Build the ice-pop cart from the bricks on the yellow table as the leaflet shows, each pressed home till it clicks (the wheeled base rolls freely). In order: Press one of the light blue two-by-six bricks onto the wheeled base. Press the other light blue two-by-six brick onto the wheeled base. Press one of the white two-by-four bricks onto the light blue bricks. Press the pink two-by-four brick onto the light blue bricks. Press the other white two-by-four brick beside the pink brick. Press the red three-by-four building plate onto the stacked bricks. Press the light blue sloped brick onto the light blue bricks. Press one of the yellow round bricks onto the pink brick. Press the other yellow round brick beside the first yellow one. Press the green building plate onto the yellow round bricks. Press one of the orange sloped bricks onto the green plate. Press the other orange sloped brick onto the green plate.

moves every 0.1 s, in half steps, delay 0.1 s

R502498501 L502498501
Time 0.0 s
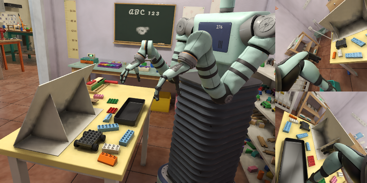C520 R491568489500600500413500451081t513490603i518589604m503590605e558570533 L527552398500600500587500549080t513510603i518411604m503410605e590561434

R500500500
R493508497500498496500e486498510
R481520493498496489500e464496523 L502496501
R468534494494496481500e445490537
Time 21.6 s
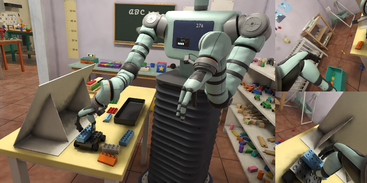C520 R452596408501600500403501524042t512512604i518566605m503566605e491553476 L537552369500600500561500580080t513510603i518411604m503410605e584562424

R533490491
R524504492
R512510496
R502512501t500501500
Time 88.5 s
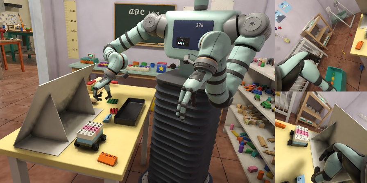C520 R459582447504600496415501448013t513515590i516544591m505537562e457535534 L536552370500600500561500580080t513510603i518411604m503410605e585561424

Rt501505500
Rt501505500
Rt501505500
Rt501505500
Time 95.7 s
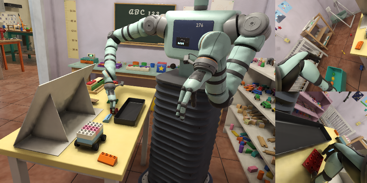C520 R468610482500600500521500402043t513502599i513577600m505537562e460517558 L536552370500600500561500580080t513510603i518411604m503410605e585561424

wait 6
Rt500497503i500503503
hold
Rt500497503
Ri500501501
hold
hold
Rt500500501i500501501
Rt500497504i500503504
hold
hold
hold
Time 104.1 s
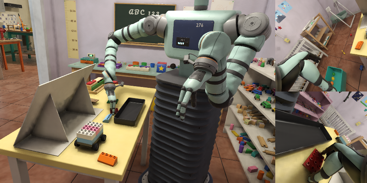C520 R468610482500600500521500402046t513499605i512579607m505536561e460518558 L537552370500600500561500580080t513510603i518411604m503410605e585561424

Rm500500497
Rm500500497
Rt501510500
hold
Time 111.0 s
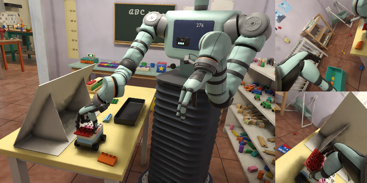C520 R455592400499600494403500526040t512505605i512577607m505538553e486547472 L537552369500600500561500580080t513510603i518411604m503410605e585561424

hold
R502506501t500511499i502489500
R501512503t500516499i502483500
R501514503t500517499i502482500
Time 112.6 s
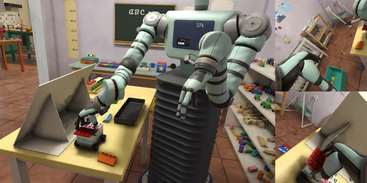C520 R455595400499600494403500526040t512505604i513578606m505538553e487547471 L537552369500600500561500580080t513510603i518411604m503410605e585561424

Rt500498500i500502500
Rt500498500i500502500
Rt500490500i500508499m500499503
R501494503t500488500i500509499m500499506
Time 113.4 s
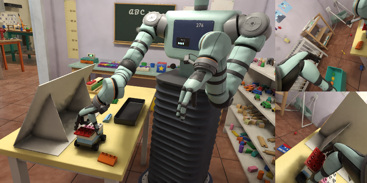C520 R455593400499600494403500526057t512492604i513587604m505536560e487547472 L537552369500600500561500580080t513510603i518411604m503410605e585561424

R501476503
R502484501
hold
hold
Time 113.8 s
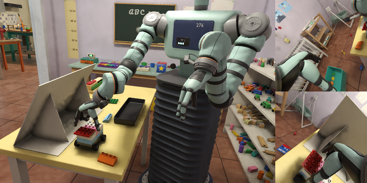C520 R455589400499600494403500526058t513492604i513587605m505536562e487547472 L537552369500600500561500580080t513510603i518411604m503410605e585561424

hold
Rm500500501
Rt500499500i502501500m499501510
Ri503502500m499508527
Rt500498500i504502500m498532540
Ri504501500m499551533
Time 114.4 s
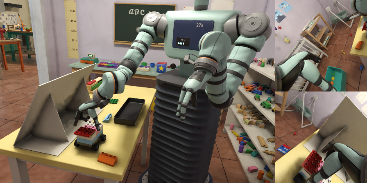C520 R455589400499600494403500526060t513490603i515588604m504538579e487547472 L537552369500600500561500580080t513510603i518411604m503410605e585561424

Rm499546518
Rm500525503
Rm500511499
hold
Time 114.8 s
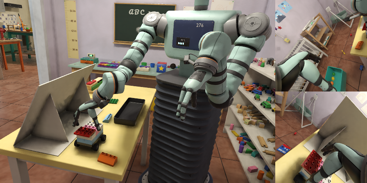C520 R455589400499600494403500526081t513490603i518589604m503586606e487547472 L537552369500600500561500580080t513510603i518411604m503410605e585561424

R504492501503496499500t500510501i500495501m500495500
R507486503510488497500t500515501i500489501m500488500
R514486503516480497500t500511501i500488501e491492495
R516490504518478498500i500495500m500496500
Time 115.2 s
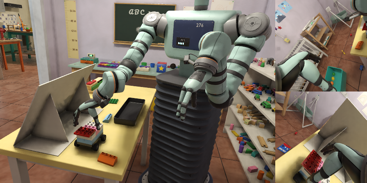C520 R456587401500600499402500519068t513500605i518581606m503581605e486547471 L537552369500600500561500580080t513510603i518411604m503410605e585561424

R514494503518478498500t500502500i500496500m500496500
R516494502518476498500t500504500i500499500m500499500
R516496504518476498500t500513500i499494501m500496500
R518498505518478498500t500501500i500501500m500499500
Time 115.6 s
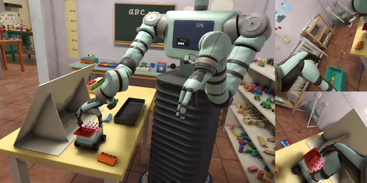C520 R459587401500599513400500501060t513504605i518576606m503576605e486546470 L537552369500600500561500580080t513510603i518411604m503410605e585561424

R518502505515480499500t500508500i500495500m500496500
R518506505512486502500t500494500i500500499m500499500
R514508503506492500500
R506510502503496499500m500501500
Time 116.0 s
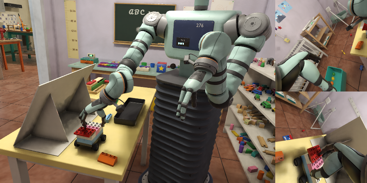C520 R462588402497597524401500488052t513508605i518573606m504574605e487546470 L537552369500600500561500580080t513510603i518411604m503410605e585561424

R501512503i500501500
R501514503
R501518503
R501526503i501501500
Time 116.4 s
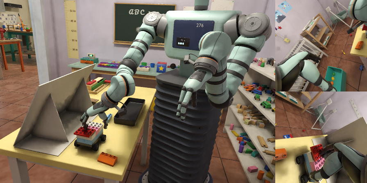C520 R463590402496597524401499487058t513504605i517574605m503574605e487546470 L537552370500600500561500580080t513510603i518411604m503410605e585561424

R499526504
Rm500501500
R498516506i502499501
R497508507
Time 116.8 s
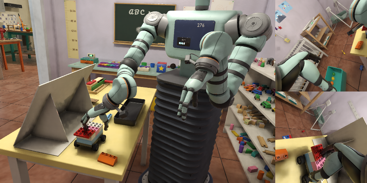C520 R463591402494597523401497487058t513504605i516576604m503574605e488546469 L537552370500600500561500580080t513510603i518411604m503410605e585561424

R497500507i503498502m500502500
R498492506
R500486506m500501500e494494500
R503482503
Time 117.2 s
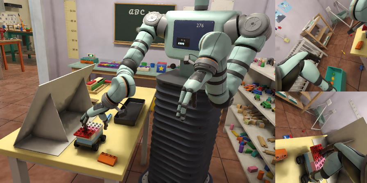C520 R463590402497597524401500487058t513504605i519574606m503575605e487546470 L537553369500600500561500580080t513510603i518411604m503410605e585561424

R503484503i499500499m500499500
Ri499501499
hold
Ri499501500
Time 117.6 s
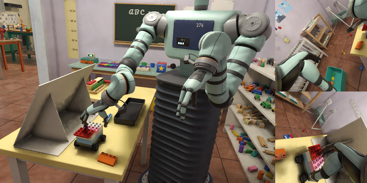C520 R463588402498597524401501487058t513504605i518575605m503575605e487546470 L537552369500600500561500580080t513510603i518411604m503410605e585561424

hold
R502486507500496500500t500494500i500506500m500506500
R502466518497492501500t500488499i500512499m500512500
R501464543496480500500
R504476574494464498500
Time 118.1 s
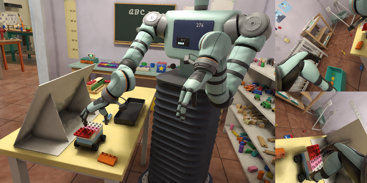C520 R463584405496597523402500482074t513496605i518583605m503582606e485550477 L537552369500600500561500580080t513510603i518411604m503410605e585561424

R504490591493450497500i500502500e438530628
R504504596491442496500e420502643
R504512591492438493500
R503514587493436491500
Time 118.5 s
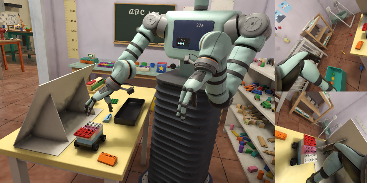C520 R463583424491599513416499446081t513492604i518587605m503586605e470551507 L537552370500600500561500580080t513510603i518411604m503410605e585561424

R506518586493436489500
R507520584493436489500
R505522583493438489500
R504526585496442488500
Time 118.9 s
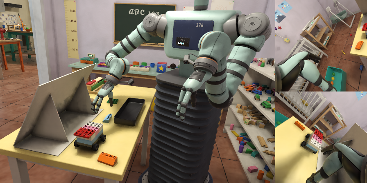C520 R464588442493600504451500413081t513492604i518587605m503587605e459537536 L537552370500600500561500580080t513510603i518411604m503410605e585561424

R504532579498450489500
R504536563498462493500
R502536546498476495500
R502532524500488496500
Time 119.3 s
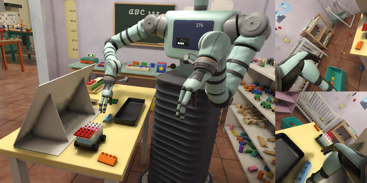C520 R465595457498600501483500401081t513492604i518587605m503587605e457525548 L536552370500600500561500580080t513510603i518411604m503410605e585561424

R502520511501494498500
hold
R502498501
hold
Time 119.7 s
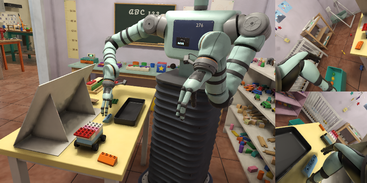C520 R465599459500600501487500401081t513492604i518587605m503587605e457525548 L536552370500600500561500580080t513510603i518411604m503410605e585561424

R502498501
R503502499t500502501i500498500m500499500
R503508497
R501516496498502499500i500499500
R501526496t500501500
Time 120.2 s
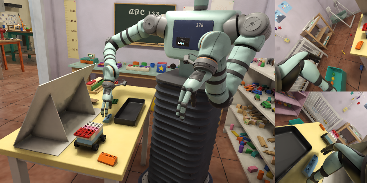C520 R465602459500600500486500401079t513493604i518585605m503586605e458527548 L536552370500600500561500580080t513510603i518411604m503410605e585561424

R503530499500502500500
R504526500
R504520500
R502514501
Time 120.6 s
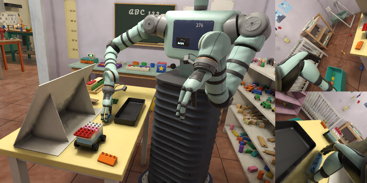C520 R465609458500600500485500401079t513494604i518585605m503586605e460532547 L536552370500600500561500580080t513510603i518411604m503410605e585561424

R502506501
hold
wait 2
Rt500506500i500494500m500495500
hold
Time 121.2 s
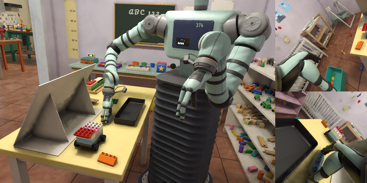C520 R465610458500600500485500401077t513495604i518584605m503585605e461532547 L536552370500600500561500580080t513510603i518411604m503410605e585561424

Ri500495500m500495500
Rt500505500i500495500m500495500
Rt500506500i500494500m500495500
Rt500506500m500495500
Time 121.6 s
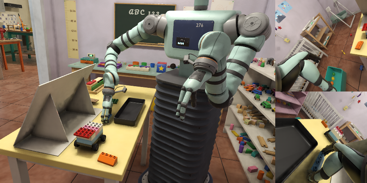C520 R465610458500600500485500401063t513502604i518577605m503578605e461532547 L536552370500600500561500580080t513510603i518411604m503410605e585561424

Rt500502500i500499500m500495500
Rt500501500m500495500
Rt500507500i500495500m500499500
Rt501519499i500488500m500496499
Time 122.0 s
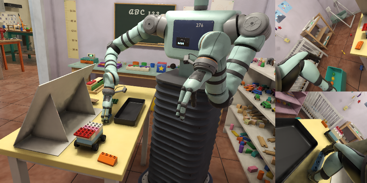C520 R465610458500600500485500401061t513502604i518576605m503575605e461532547 L536552370500600500561500580080t513510603i518411604m503410605e585561424

Rt501530497i499481499m500492499
Rt502532496i499480499m500490499
Rt502532495i499479498m500489499
Ri500478498
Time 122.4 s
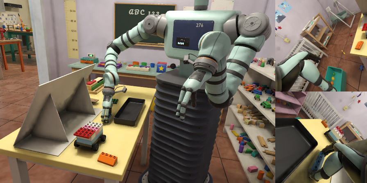C520 R465610458500600500485500401058t513505605i517575605m503575605e461532547 L536552370500600500561500580080t513510603i518411604m503410605e585561424

R502486501
R502468501
R503444499500508500500
R501424496500522500500e493478512
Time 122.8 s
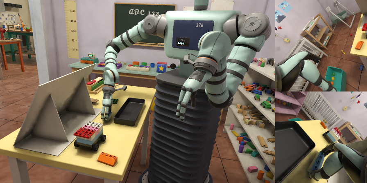C520 R465603458500600500483500401058t513505605i518575605m503575605e459529548 L536552370500600500561500580080t513510603i518411604m503410605e585561424

R502414490500538500500e500492506
R501416481500552500500e507516494
R499424470500560500500e509540471
R497436458500564500500e511560444
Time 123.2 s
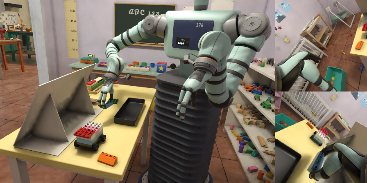C520 R464586454501600500449500414058t513505605i518575605m503575605e460531547 L537552370500600500560500580080t513510603i518411604m503410605e585561424

R494450448499564502500
R494464442501566503500
R492476437501566503500
R493486435499566502500
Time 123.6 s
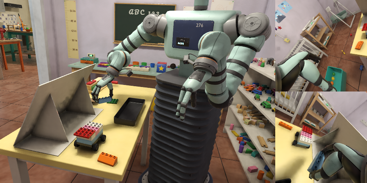C520 R462578442501600500414500449058t513505605i518575605m503575605e466548526 L536552370500600500561500580080t513510603i518411604m503410605e585561424

R494494431499564502500
R493500429502564501500e571542371
R492508426502562501500e568522372
R494516425501558503500e558504381
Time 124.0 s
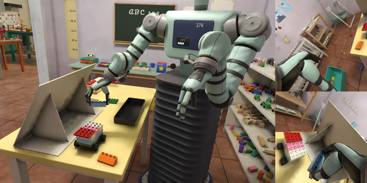C520 R459579427501600500400501496058t513505605i518575605m503575605e481557499 L537552369500600500560500580080t513510603i518411604m503410605e585561424

R496526432501548503500
R496534447499536502500
R498536467499522504500
R501532485499510502500
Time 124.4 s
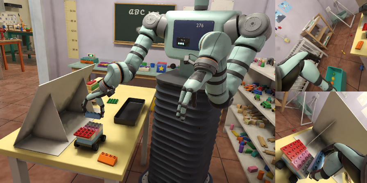C520 R458586415500600501403500525058t513505605i518575605m503575605e487555483 L537552369500600500561500580080t513510603i518411604m503410605e585561424

R503520497
R502508501
hold
hold
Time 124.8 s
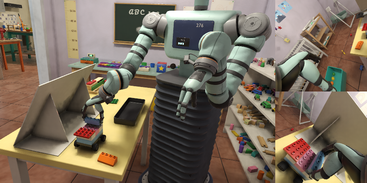C520 R458589414500600500403500526058t513505605i518575605m503575605e486554483 L537552370500600500561500580080t513510603i518411604m503410605e585561424

R503502503496500500500
R505508504494502500500
R503506503
hold
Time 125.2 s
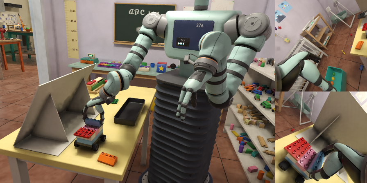C520 R458591415500600498404501527058t513505605i518575605m503575605e486555484 L537552369500600500561500580080t513510603i518411604m503410605e585561424

R500500500
R502502501
R502504501
R502506501
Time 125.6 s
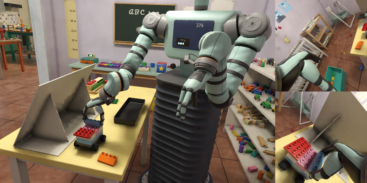C520 R458591414500600498404500527058t513505605i518575605m503576605e486555484 L537552369500600500561500580080t513510603i518411604m503410605e585561424

hold
hold
hold
R501510503t503535493i499475497m501487499
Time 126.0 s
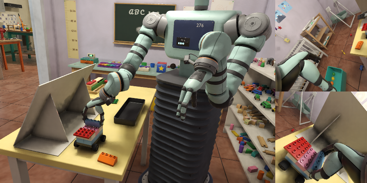C520 R458591414500600497404500527058t513505605i518575605m503575605e486555484 L537552369500600500561500580080t513510603i518411604m503410605e585561424

R501514503t503539491i499473496m501486498
R501520503t503540490i499472496
R501524503
R501522503
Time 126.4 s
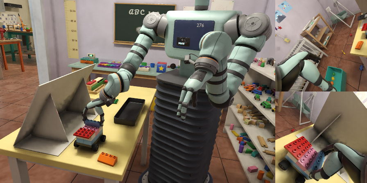C520 R458593414499600497404500527057t513505605i518575605m504575605e486554484 L537552370500600500561500580080t513510603i518411604m503410605e585561424

R501522503e492496503
R501522503
hold
hold
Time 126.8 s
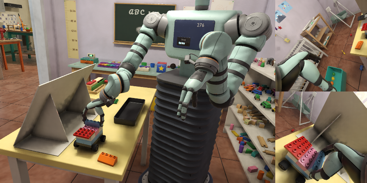C520 R458593414499600497404500527057t513505604i518575605m504575605e485554484 L537552370500600500561500580080t513510603i518411604m503410605e585561424

R502510505t501521498i499486500m500493500
R502500505t500501500i500500501m500500501
R501500503t500499500i500501500m500501500
Rt500499500i500501500m500501500
